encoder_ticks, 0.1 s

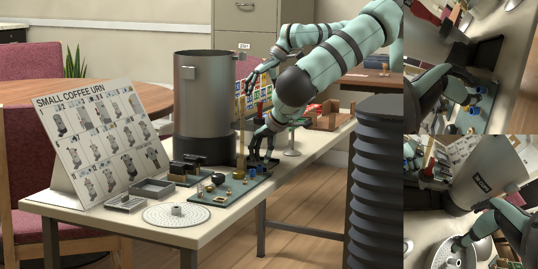R joints 58 49 -59 100 75 -64 40, 516 -107 195, 0 0 -100, 76 65 0, 81, tips 13 -10 103, 18 89 104, 3 90 105. L joints 40 50 -73 113 31 -70 76, 410 155 52, 8 16 -98, -89 45 0, 27, tips 12 -20 104, 20 -60 105, 6 -59 105. Torso joints 307. Base. Camera -260 1742 548, 46 -85 -24, -88 -48 0
2704,2607,1382,3190,2898,1315,2505,81,13,-10,103,18,89,104,3,90,105,2498,2622,1222,3334,2400,1248,2917,27,12,-20,104,20,-60,105,6,-59,105,307,0,0,2048

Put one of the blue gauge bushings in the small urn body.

2704,2607,1382,3191,2898,1315,2505,81,13,-10,103,18,89,104,3,90,105,2484,2613,1217,3307,2367,1285,2907,27,12,-19,104,20,-60,105,6,-59,105,307,0,0,2048
